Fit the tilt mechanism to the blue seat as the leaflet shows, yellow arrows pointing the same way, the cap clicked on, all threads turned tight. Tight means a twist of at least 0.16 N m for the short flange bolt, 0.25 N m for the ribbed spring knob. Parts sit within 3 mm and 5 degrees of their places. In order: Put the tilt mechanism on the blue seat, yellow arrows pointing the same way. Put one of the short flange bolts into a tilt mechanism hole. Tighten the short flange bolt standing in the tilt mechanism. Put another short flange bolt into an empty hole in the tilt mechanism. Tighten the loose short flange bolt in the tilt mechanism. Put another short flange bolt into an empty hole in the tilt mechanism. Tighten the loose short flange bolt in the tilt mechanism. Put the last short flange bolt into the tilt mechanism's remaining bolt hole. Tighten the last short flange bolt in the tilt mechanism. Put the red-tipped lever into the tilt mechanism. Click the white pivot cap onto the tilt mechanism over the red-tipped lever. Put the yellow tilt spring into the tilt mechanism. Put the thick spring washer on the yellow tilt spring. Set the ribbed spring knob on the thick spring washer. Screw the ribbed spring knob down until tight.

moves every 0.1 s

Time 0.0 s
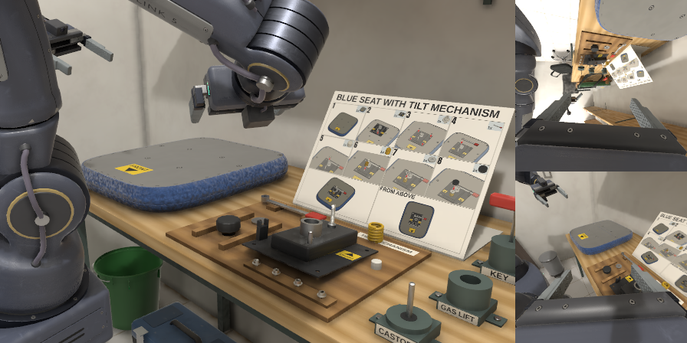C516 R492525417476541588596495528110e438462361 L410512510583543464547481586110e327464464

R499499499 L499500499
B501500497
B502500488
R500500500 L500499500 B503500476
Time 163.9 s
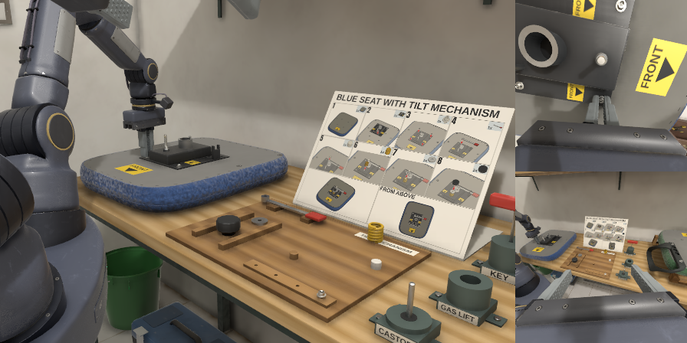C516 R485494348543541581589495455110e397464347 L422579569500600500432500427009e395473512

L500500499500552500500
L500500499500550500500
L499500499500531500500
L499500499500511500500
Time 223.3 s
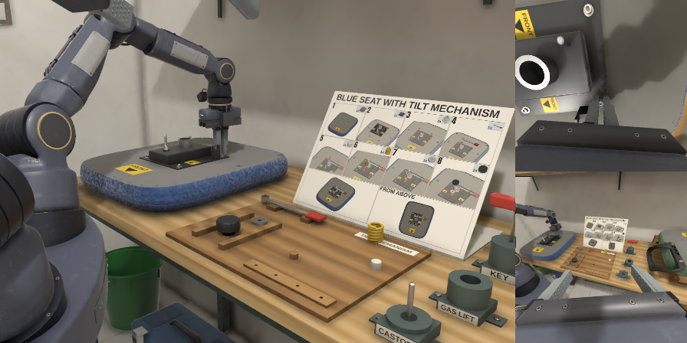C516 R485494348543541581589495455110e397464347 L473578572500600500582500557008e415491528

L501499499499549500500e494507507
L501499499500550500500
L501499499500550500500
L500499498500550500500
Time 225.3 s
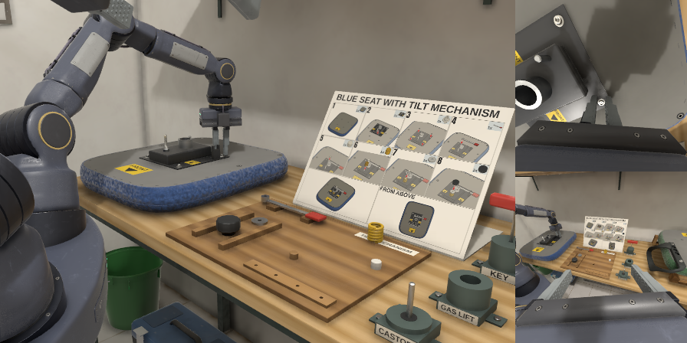C516 R485494348543541581589495455110e397464347 L473579572499600500596501528014e415492529

L498499499500469500500
L498499499500493499500e497500501
L499499500500519500500
L500499500500539500500
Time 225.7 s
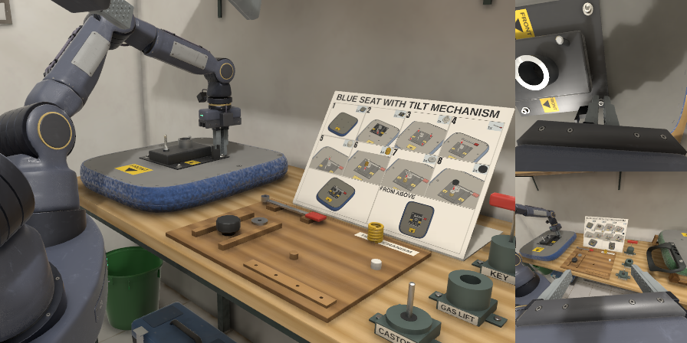C516 R485494348543541581589495455110e397464347 L473579572500600500586500551008e415491528

L500499500500549500500
L501499499500551500500e494507507
L500499499500551500500
L500499499500549500500
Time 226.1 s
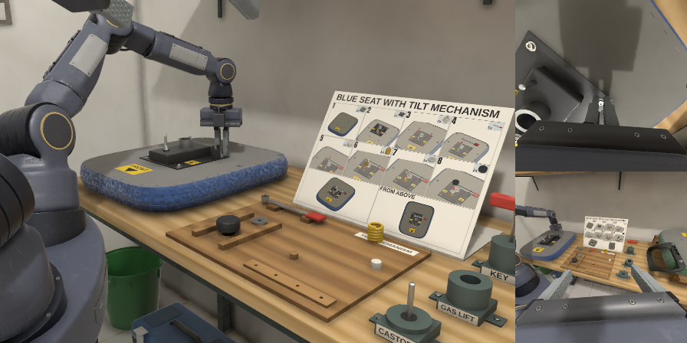C516 R485494349543541581589495455110e397464347 L474579572500600500598500480008e413494531

L500499498500549500500
L500499498500550500500
L500499498500550501500e494508507
L499499498500548501510
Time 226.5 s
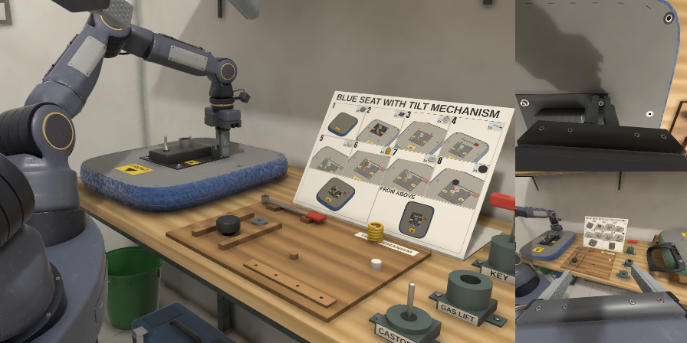C516 R485494348543541581589495455110e397464347 L475579572500600500558500419008e411496533

L499499498500533500506
L498499499500513500500
L498499500500485500500
L499499501500461500500
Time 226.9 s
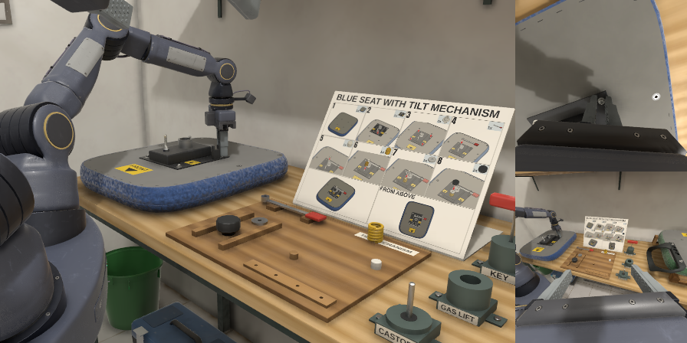C516 R485494348543541581589495455110e397464347 L474579572500600500535500407014e410497534

L499499500500451500500
L498499500500448500500
L498499500500449500500e504496496
L498499500500448500500
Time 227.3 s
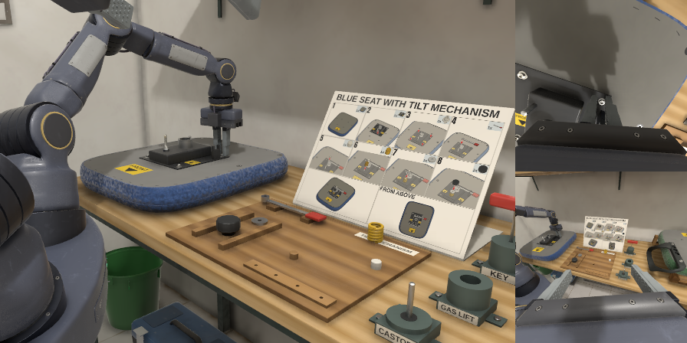C516 R485494348543541581589495455110e397464347 L474579572500600500593500462014e413494531

L498499500500448500500
L497498499500448500486
L497499499500448500500e504494494
L498499499501452500500
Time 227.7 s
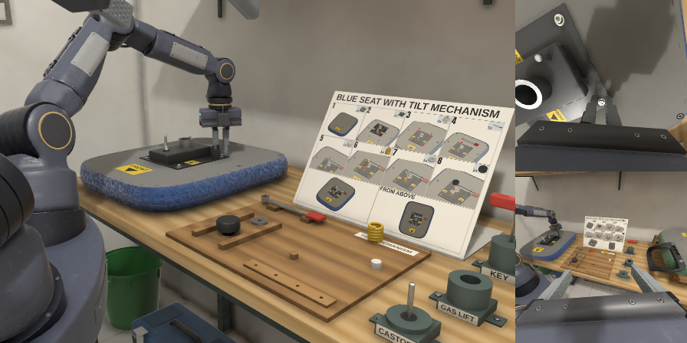C516 R485494348543541581589495455110e397464347 L473579572500600500592500538014e415492529

L499499499501470500500
L499499499500493500500
L500499499500520500500
L500499500500541500500e494506507
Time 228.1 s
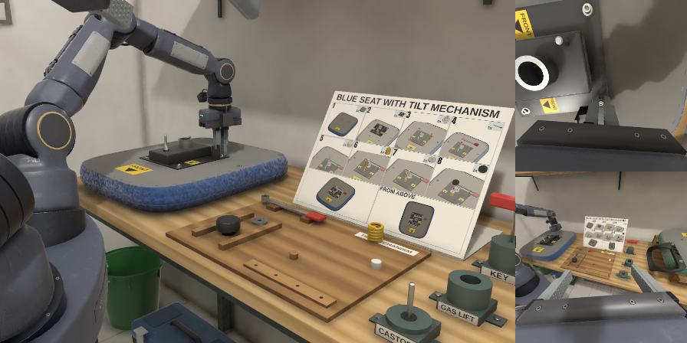C516 R485494348543541581589495455110e397464347 L473579572500600500583500556008e415491528

L500499500499550500500
L501499499499552500500
L501499499500552500500
L500499499500551500500
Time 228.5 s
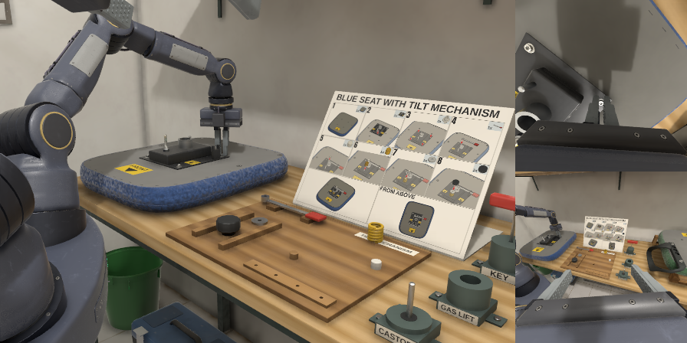C516 R485494348543541581589495455110e397464347 L474579572500600500597500477008e413494531

L500499498500552500500e494507506
L500499498500552500500
L500499498500553500500
L500499498500548500510
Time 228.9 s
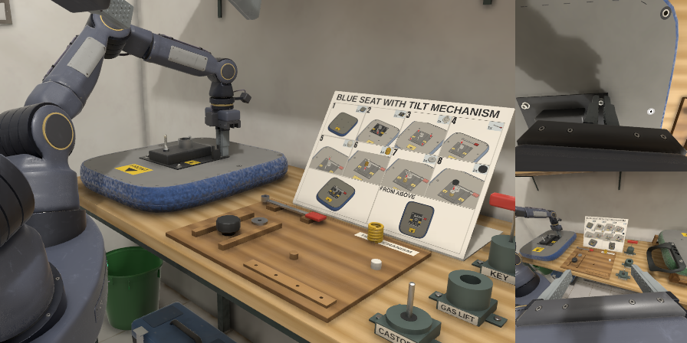C516 R485494348543541581589495455110e397464347 L475579572500600500554500416008e411496533

L499499499500531500506
L499499499500511500500
L499499500
Le498502502
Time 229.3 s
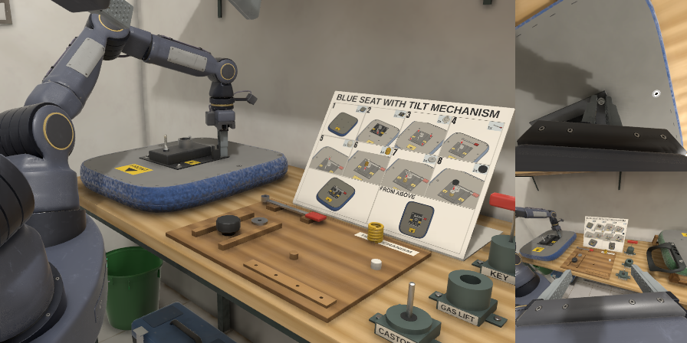C516 R485494348543541581589495455110e397464347 L475579572499600500529500404014e411497534

hold
hold
hold
L499499500500479500500
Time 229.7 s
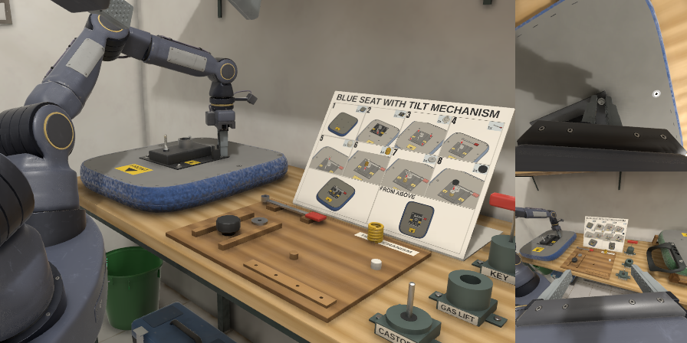C516 R485494348543541581589495455110e397464347 L475579572500600500529500404014e410498534

L499499501500457500500
L499499501501449500500
L498499500501448500500e503495495
L498498500500449500500
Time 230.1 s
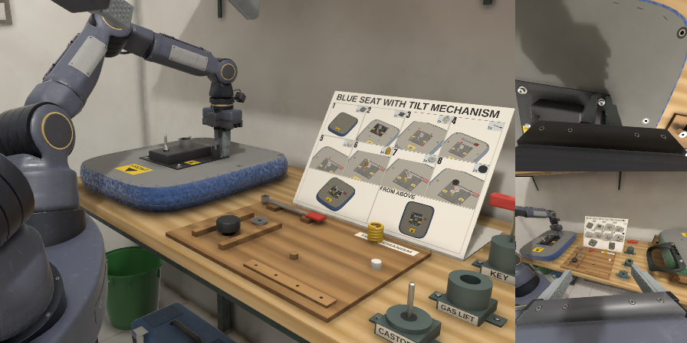C516 R485494348543541581589495455110e397464347 L474579572499600500584501445014e412495532

L497499500500448500500
L498499500500448499500
L497499499501449499486
L497499499500448500500e503494495
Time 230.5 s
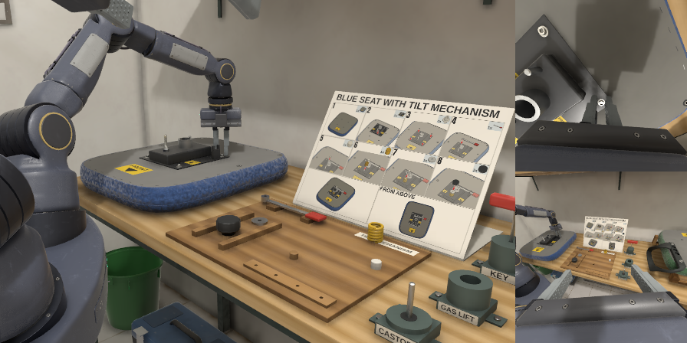C516 R485494348543541581589495455110e397464347 L473579572500600500598500520014e414492529

L498499499500452500500
L499499499500469500500
L499499499500493500500
L500499499500519500500
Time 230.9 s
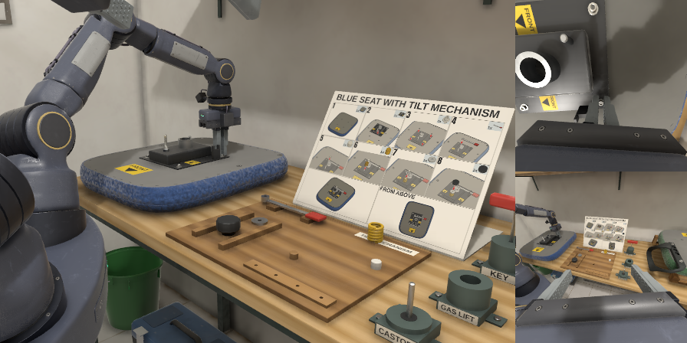C516 R485494348543541581589495455110e397464347 L473579572500600500580500560008e415491528

L500499500500535500500
L500499500500527500500
hold
L499499499
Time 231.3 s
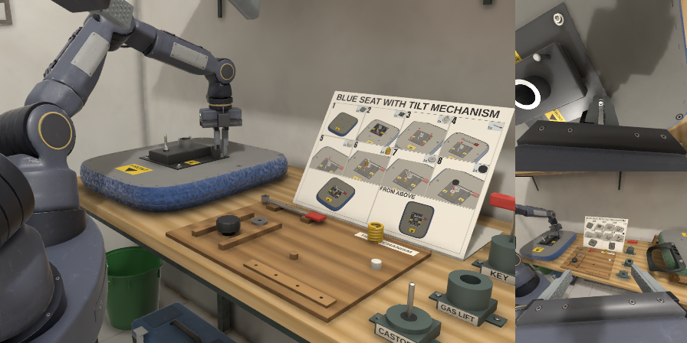C516 R485494348543541581589495455110e397464347 L474579572500600500595500530008e415492529

hold
hold
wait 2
L499499499500523500500e496505505
L500499499500545500500
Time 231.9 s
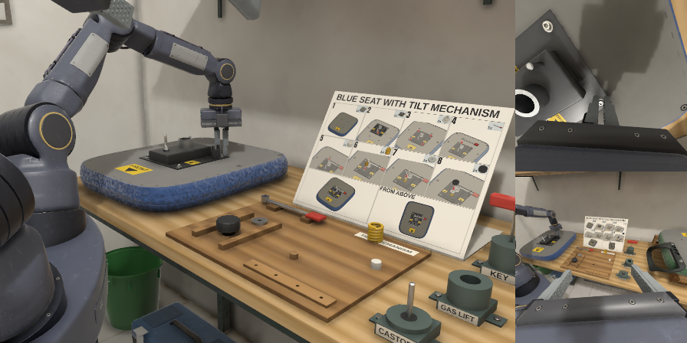C516 R486494348543541581589495455110e397464347 L474579572500600500600500508008e414493530

L500499499500552500500
L500499499500553500500
L500499499500553500500
L500499499500553500500e494508507
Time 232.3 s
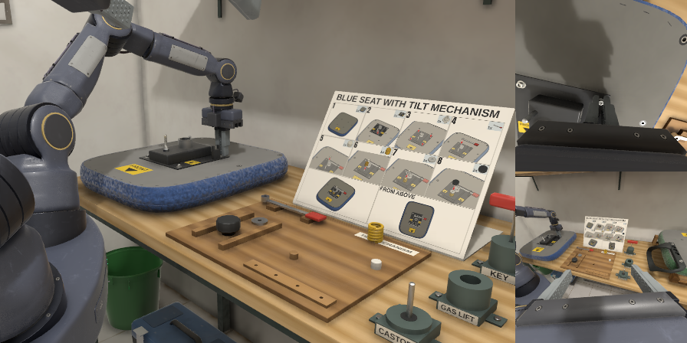C516 R486494348543541581589495455110e397464347 L474579572500600500582500443008e412495532

L500499498500553500500
L500499498500550500500
L499499499500531500500
L499499500500511500500
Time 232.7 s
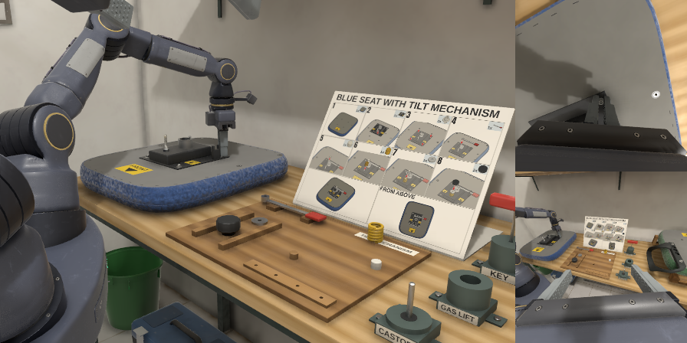C516 R485494348543541581589495455110e397464347 L475579571500600500529500404008e410497534

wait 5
L499499500500499500510
hold
hold
hold
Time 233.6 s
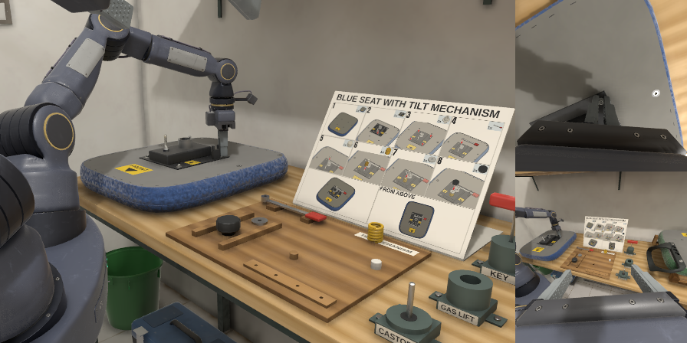C516 R485494348543541581589495455110e397464347 L475579571499600500529500404012e410497534

hold
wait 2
L500499499
hold
hold
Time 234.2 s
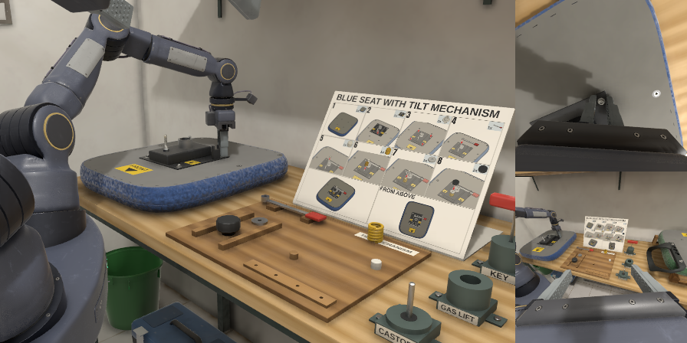C516 R485494348543541581589495455110e397464347 L475579572499600500529500404018e410497534

L500492499
L500484499
L500476499
L500473498501499499514
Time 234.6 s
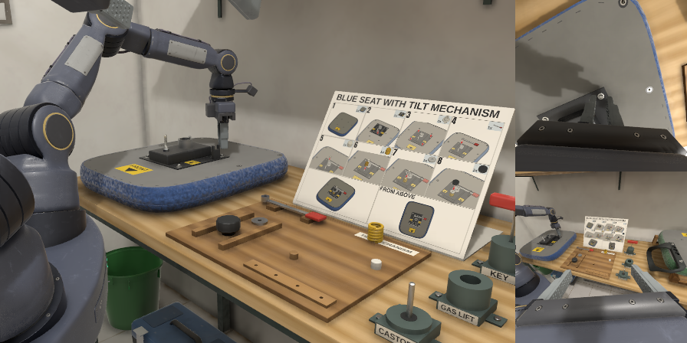C516 R485494348543541581589495455110e397464347 L475571571500600500529500404018e410495532

L503471492501490497500e495487492
L508473484500480496500e494485490
L514484474500473493500
L520496466501470491500
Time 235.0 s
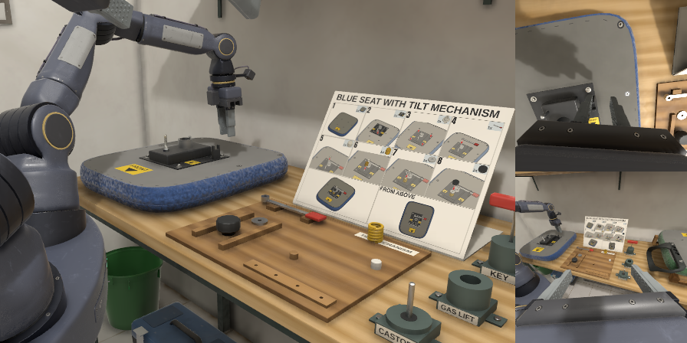C516 R485494348543541581589495455110e397464347 L480563563508600502558497418032e408488528

L520504464499466489500
L520506465496461487500
L520509463492459489500
L521511459487459493500
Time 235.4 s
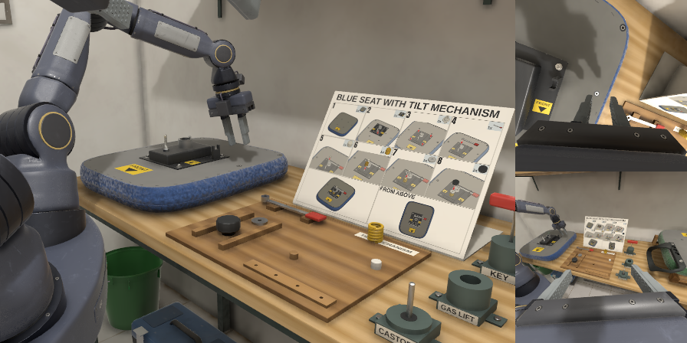C516 R485494348543541581589495455110e397464347 L489567547522598503591481463032e407481521

L521513456483460498500e514502499
L520514456481461502500
L518515459481461504500
L517514463482461505500
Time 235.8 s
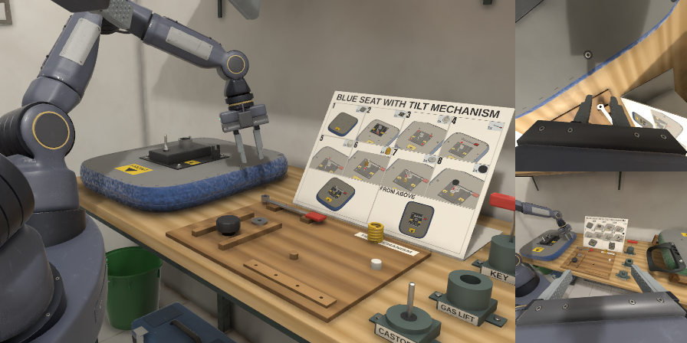C516 R485494348543541581589495455110e397464347 L497573529521597489595483526032e415482520

L514512469485466504500
L512511474488473503500
L511514474491478503500
L511517475493483503500
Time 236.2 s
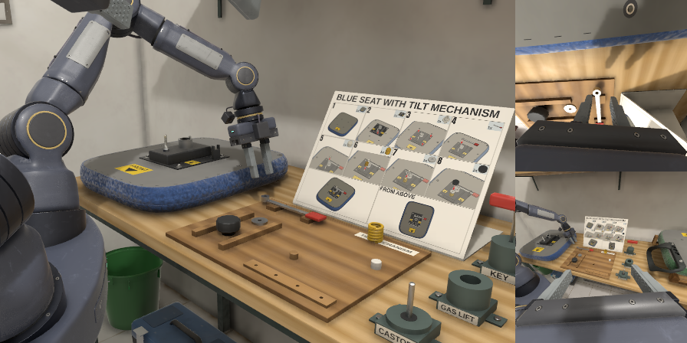C516 R485494348543541581589495455110e397464347 L502578518521596482580494559032e422484519

L509515481494486502500e512508502
L506512487495489501500
L502506494498494501500
hold
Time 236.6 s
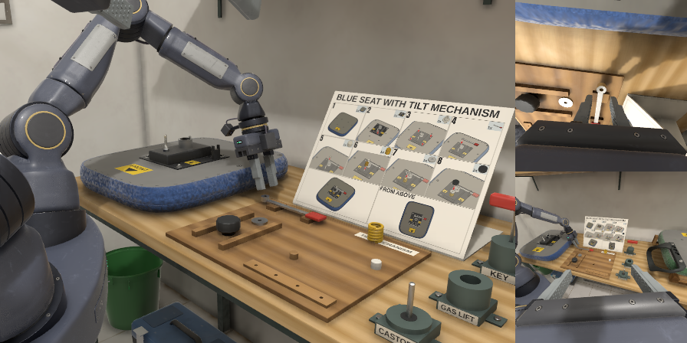C516 R486494348543541581589495455110e397464347 L505584512521595479570501572032e426487520

hold
L499499500500500499500
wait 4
L499499500
hold
L498499500
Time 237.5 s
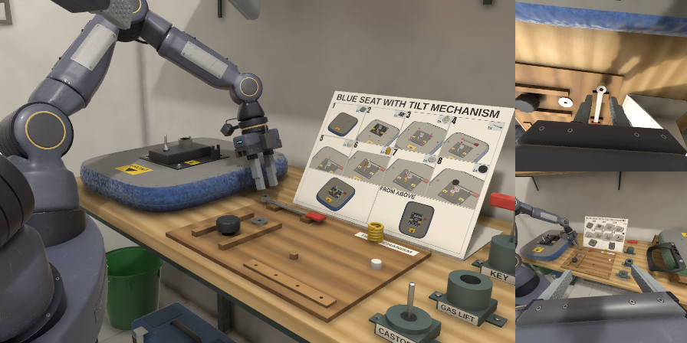C516 R486494348543541581589495455110e397464347 L505584512522595479570500572032e426487520

hold
L499499500
hold
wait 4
L499504500500501500500
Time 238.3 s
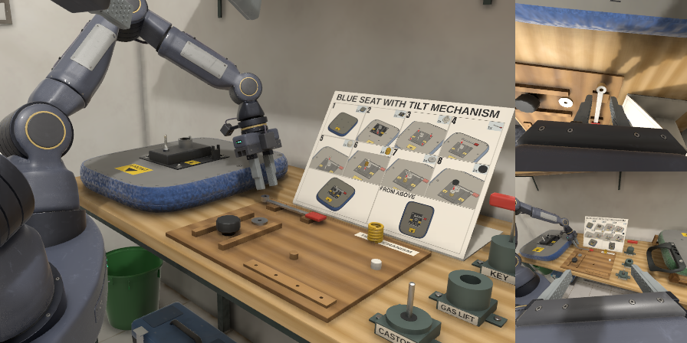C516 R486494348543541581589495455110e397464347 L505584512522595479570500572032e426486520

L498508500500502500500
L498512501500503500500
L498515500500503500500
L498513500
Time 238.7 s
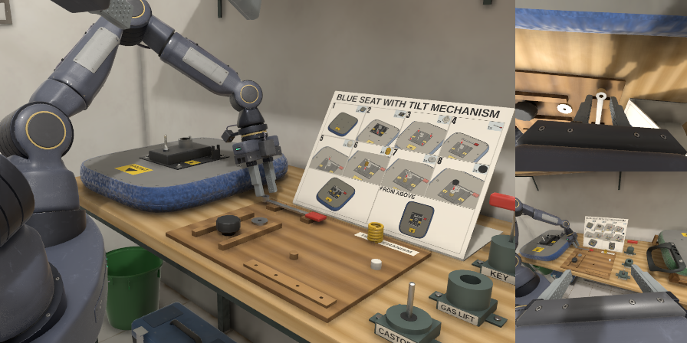C516 R485494348543541581589495455110e397464347 L505589513521595478572500569032e428489521

L498509500
hold
hold
L499499500500500500468
hold
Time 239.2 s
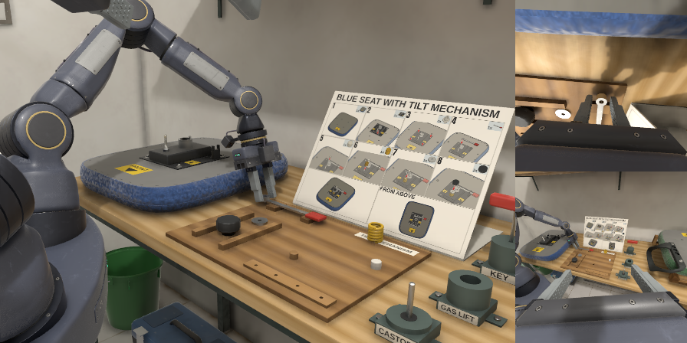C516 R486494348543541581589495455110e397464347 L504591513521595478572500569032e428490522

hold
hold
hold
hold
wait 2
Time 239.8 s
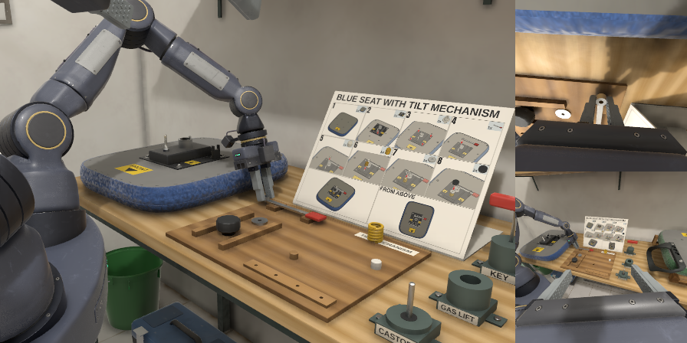C516 R486494348543541581589495455110e397464347 L504591513521595478572500569019e428490522

L499492500
L497483502
L490476512
L481472523
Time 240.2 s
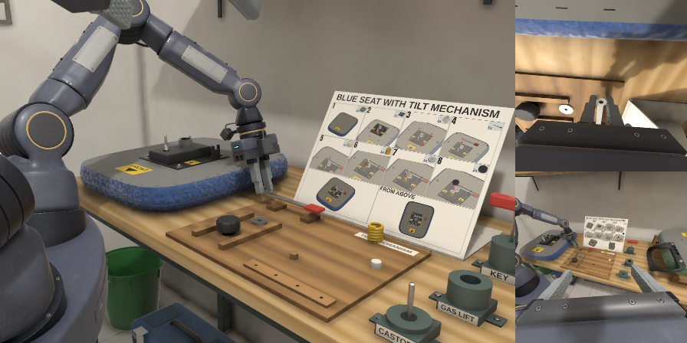C516 R486494348543541581589495455110e397464347 L503585515521595478572500569019e425487521

L473468534499499499500
L469467540e467488500
L465469545500498500500e468490500
L463472547
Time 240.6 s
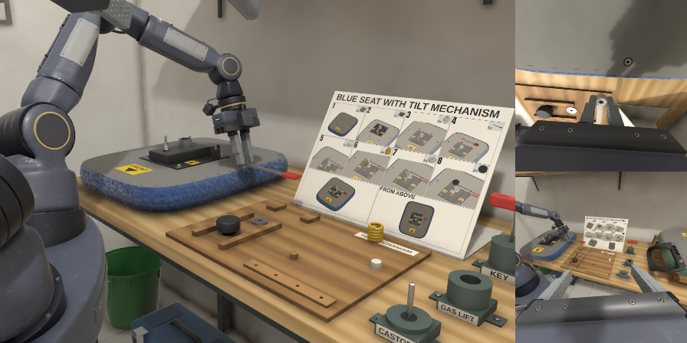C516 R485494348543541581589495455110e397464347 L492574529522595478572500570019e411482521

L463475547500499500500
L462478547500499500500
L460482549
L461486549500499500500
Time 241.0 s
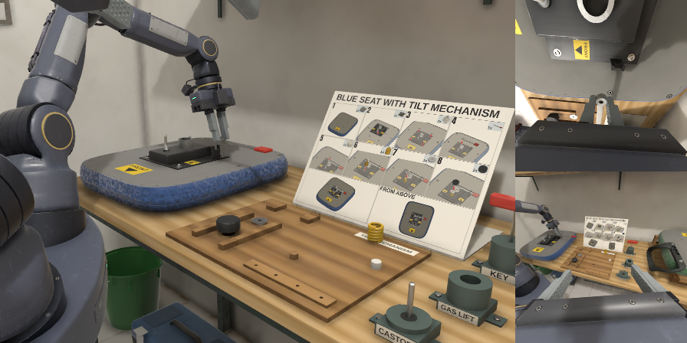C516 R485494348543541581589495455110e397464347 L474563553522595478571500571019e403480520

L460491550500498500500e488510512
L461497549
L464503545500499500500
L469507539
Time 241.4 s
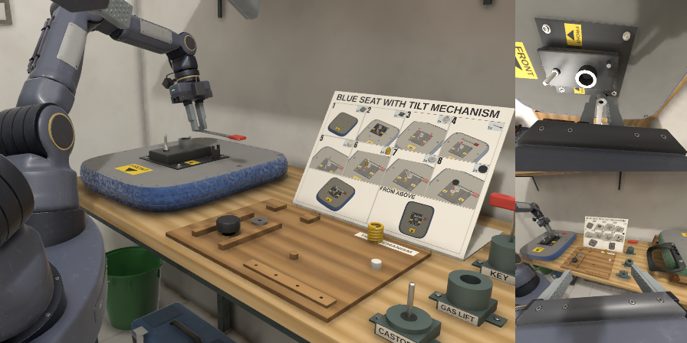C516 R485494348543541581589495455110e397464347 L457561574522595478569500572019e399486526

L479507526500499500500
L486505516
L493502507
L498500502
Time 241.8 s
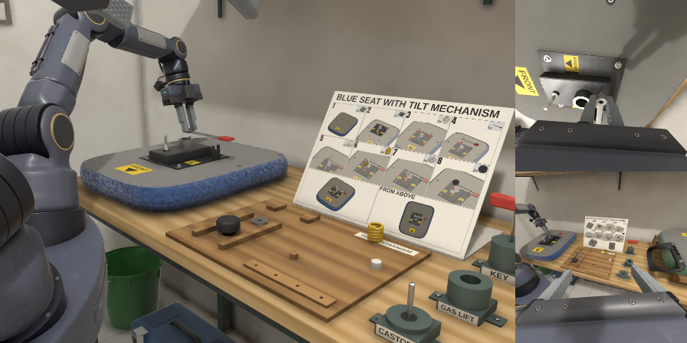C516 R485494349543541581589495455110e397464347 L451564583522595478568501573019e398490530

hold
hold
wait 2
L501499498
hold
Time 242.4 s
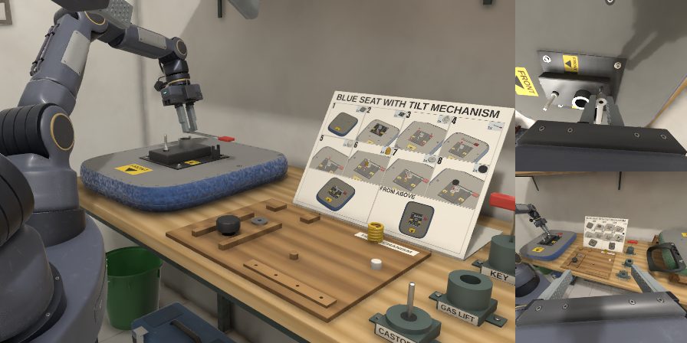C516 R485494348543541581589495455110e397464347 L451564583522595478569500573019e399490530

hold
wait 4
L499502499
L499506499
L499507499500501500500
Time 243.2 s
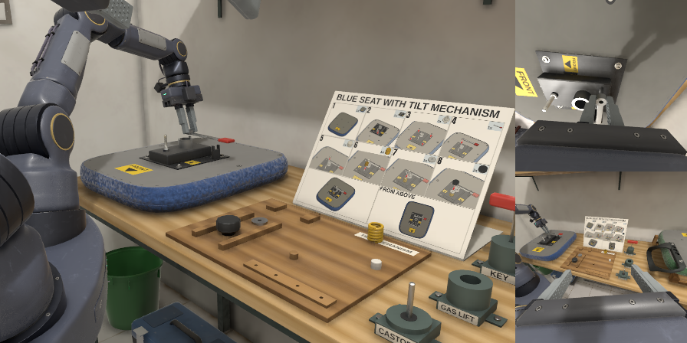C516 R485494348543541581589495455110e397464347 L451565583522595478569500573019e399490530

L500505499
L500507499
L500510499
L500510499
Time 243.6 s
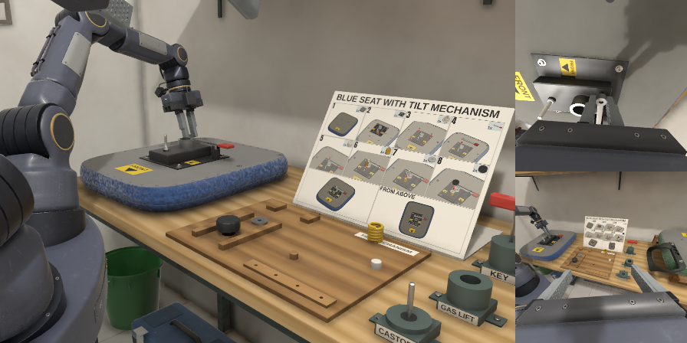C516 R485494348543541581589495455110e397464347 L451569583522595478569500572019e399491531

L500508499
L500504499
hold
L500499499
hold
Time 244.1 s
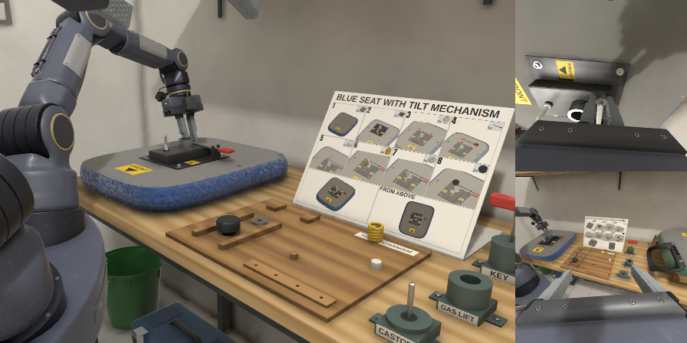C516 R485494348543541581589495455110e397464347 L451572583522595478569500572019e399492532

L500499499501500500511
hold
hold
hold
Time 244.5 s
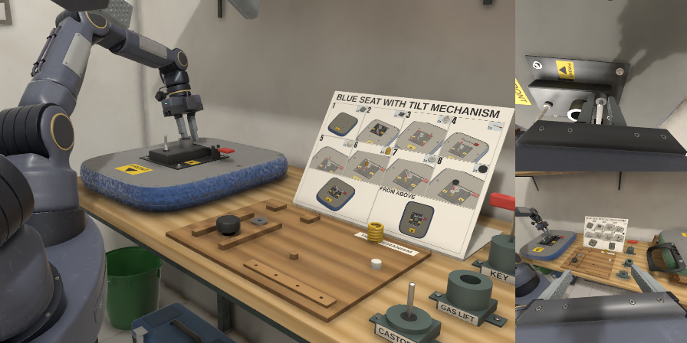C516 R485494348543541581589495455110e397464347 L451572583522595479569500572025e399492531

hold
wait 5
L498500500
hold
hold
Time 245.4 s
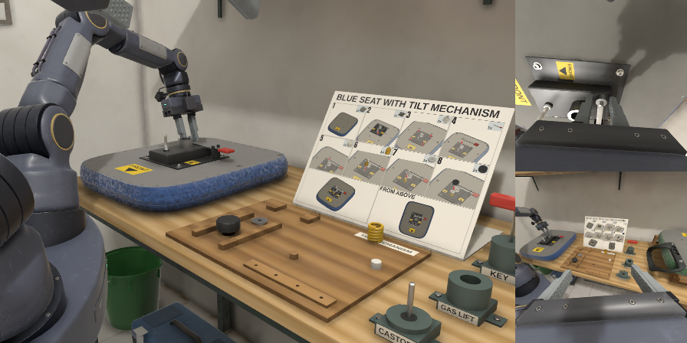C516 R485494348543541581589495455110e397464347 L450572583522595479569500572030e399492532

hold
L500491499
L500482499
L502474496
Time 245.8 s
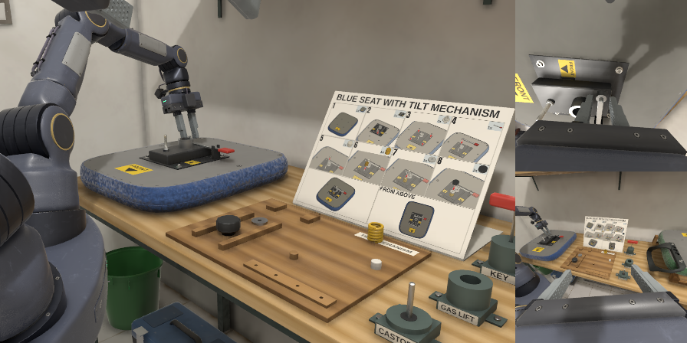C516 R485494349543541581589495455110e397464347 L451568583522595479569500572030e399491531

L506469491501500499500
L512460483505500497500e492476479
L519456475509499495500
L528465463512499492500
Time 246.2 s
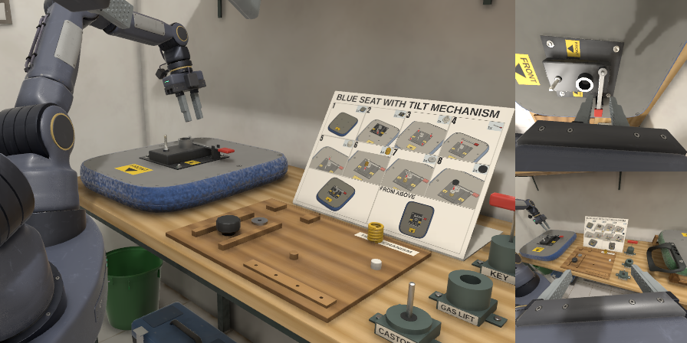C516 R485494349543541581589495455110e397464347 L456552576526596486568491572030e396480521

L535481454512499490500
L539493448511499488500
L538502448508500488500
L538508447502501491500
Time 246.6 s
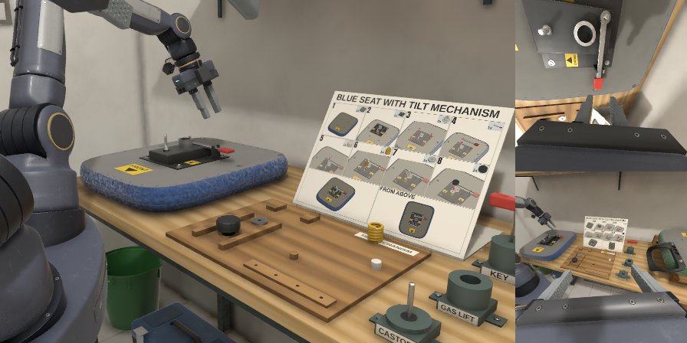C516 R485494348543541581589495455110e397464347 L472548555542591502564469570030e393469505

L537511446497502495500
L536513446495503499500
L536514445494503500500
L536515445494503501500e517509515
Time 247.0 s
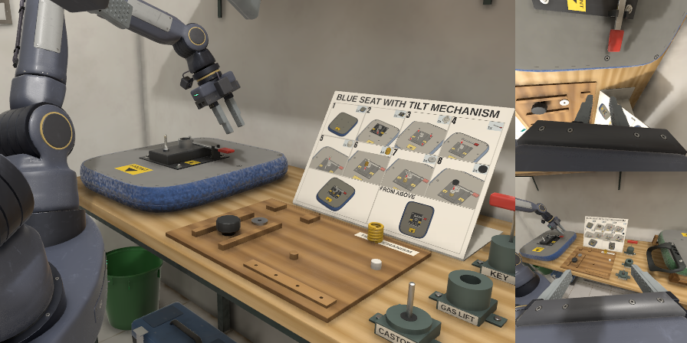C516 R485494348543541581589495455110e397464347 L488554531545589495566471570030e396469506

L535515445494503501500
L535515445494503501500
L534514446494503501500
L535514446494502502500
